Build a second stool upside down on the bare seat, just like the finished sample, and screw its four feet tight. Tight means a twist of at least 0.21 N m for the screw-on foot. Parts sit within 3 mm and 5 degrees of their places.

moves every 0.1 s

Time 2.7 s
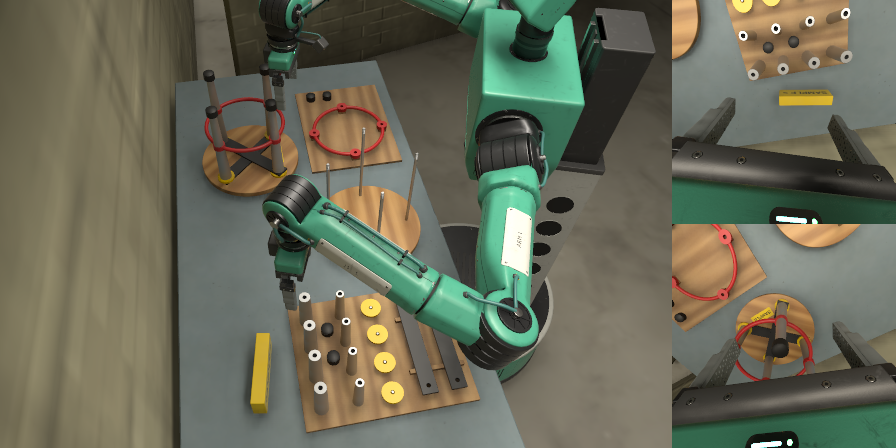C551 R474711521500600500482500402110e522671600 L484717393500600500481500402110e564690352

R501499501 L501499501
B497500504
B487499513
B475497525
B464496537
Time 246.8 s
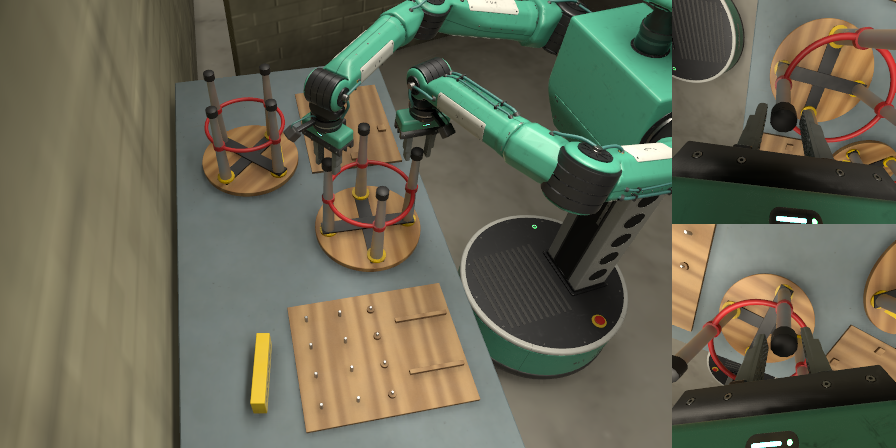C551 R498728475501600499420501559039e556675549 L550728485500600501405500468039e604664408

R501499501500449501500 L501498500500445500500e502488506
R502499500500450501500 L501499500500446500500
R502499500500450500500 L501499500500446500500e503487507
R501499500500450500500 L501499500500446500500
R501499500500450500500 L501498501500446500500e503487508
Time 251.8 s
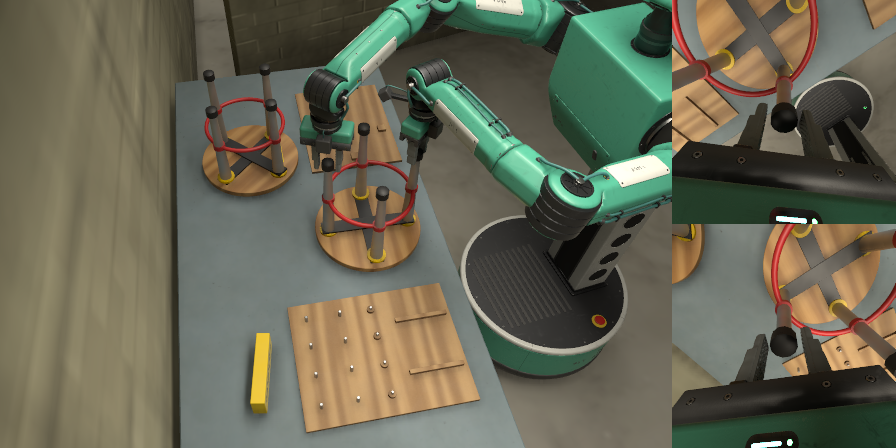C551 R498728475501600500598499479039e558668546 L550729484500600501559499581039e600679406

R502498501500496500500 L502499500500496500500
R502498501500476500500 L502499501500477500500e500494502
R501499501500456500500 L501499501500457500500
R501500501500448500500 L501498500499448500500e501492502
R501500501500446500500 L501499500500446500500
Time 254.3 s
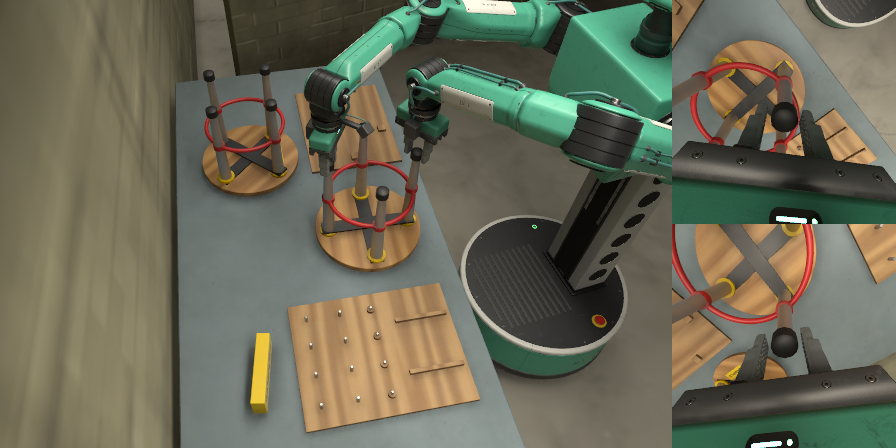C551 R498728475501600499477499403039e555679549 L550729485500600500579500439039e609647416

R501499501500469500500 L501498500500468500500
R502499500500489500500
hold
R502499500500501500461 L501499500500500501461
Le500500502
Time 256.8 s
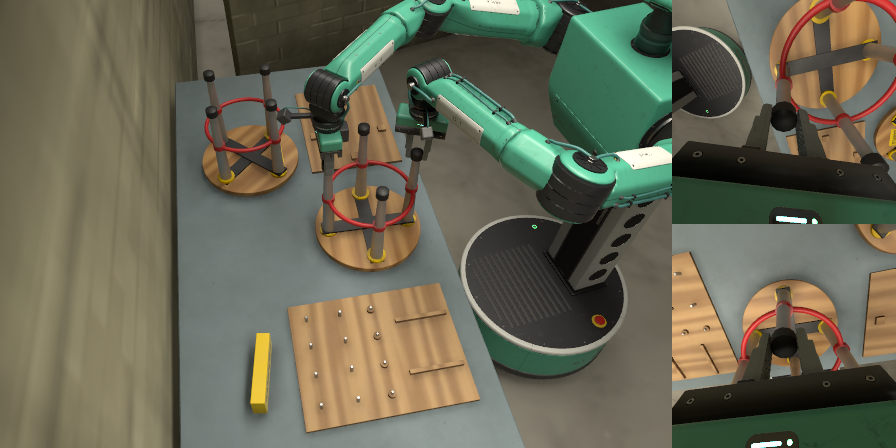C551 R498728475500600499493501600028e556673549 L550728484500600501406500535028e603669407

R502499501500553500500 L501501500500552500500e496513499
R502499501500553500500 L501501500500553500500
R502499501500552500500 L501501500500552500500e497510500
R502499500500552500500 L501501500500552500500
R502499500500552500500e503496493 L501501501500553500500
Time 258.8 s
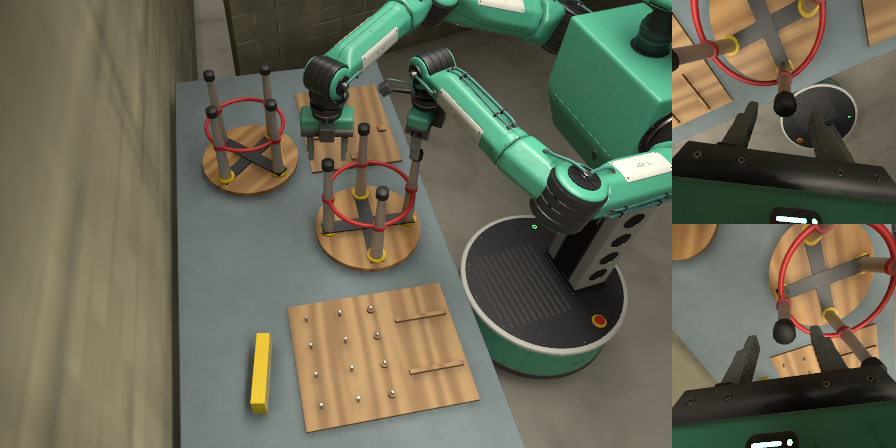C551 R498719476500600499600500499060e559666547 L551719483500600501542499591060e601674406

R504468519500490500500 L513468487500490500500e512482489
R504477528500486500500 L519478481500486500500
R503484531500484500500 L521484478500484500500
R504487530500484500500 L520486478500484500500
R504489524500487500500 L517490483500487500500
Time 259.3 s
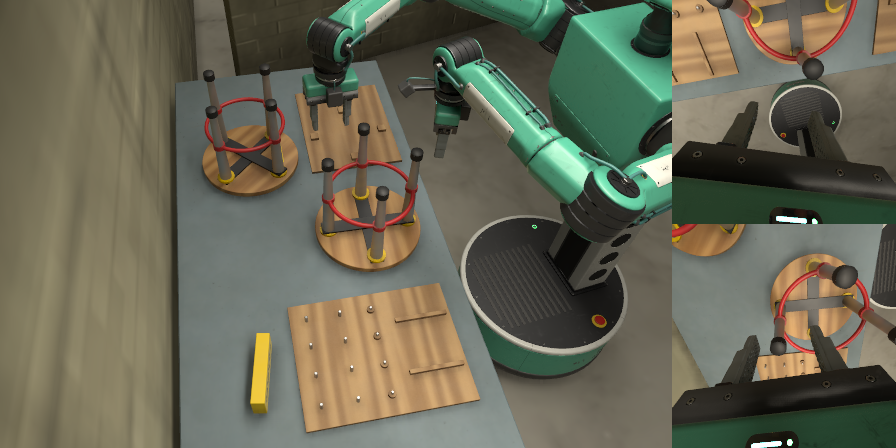C551 R500708490500600499597500526060e559658561 L560709473500600501516499599060e610667396

R503493516500491500500 L512493489500491499500
R502497508 L506496494
hold
R501499500 L501500500499500500500
hold
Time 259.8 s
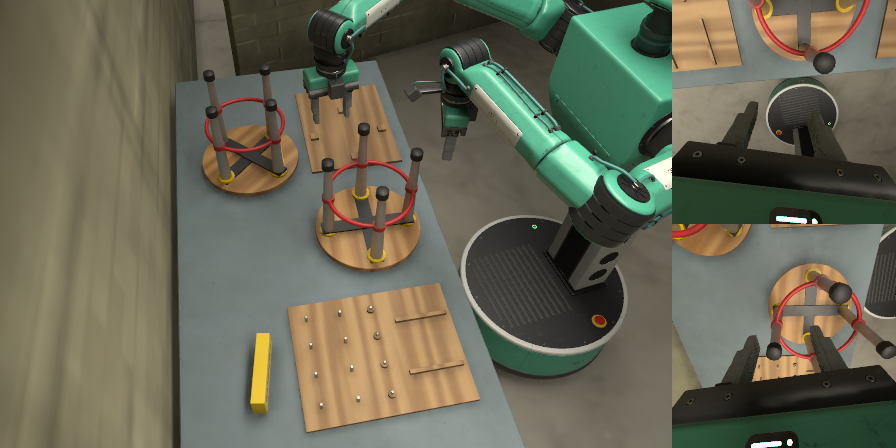C551 R500707493500600499595500531060e559657566 L562708470500600500510500599060e612666393

hold
hold
hold
hold
hold
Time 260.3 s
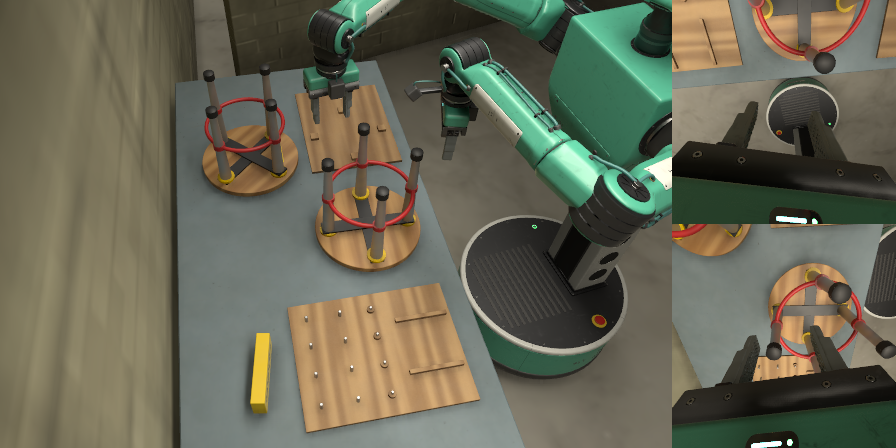C551 R500707493500600499595500531060e560657566 L562708470500600500511500599060e612666393

hold
hold
hold
hold
hold
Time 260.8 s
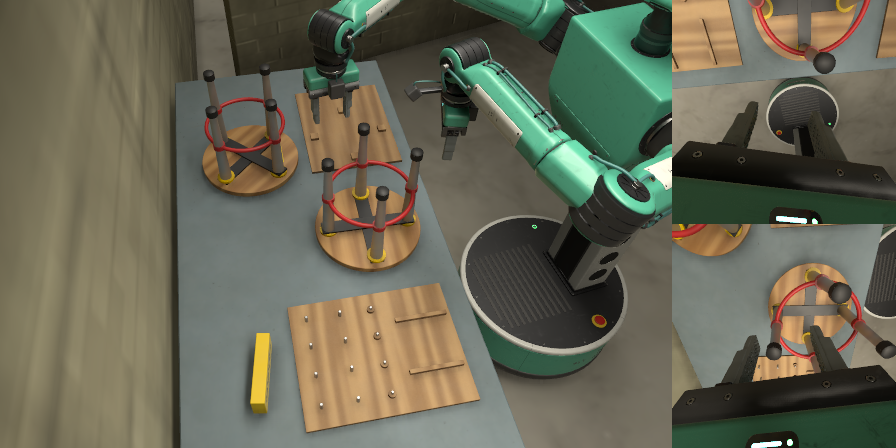C551 R500707493500600499595500531060e560657566 L562708470500600500511500599060e612666393

done
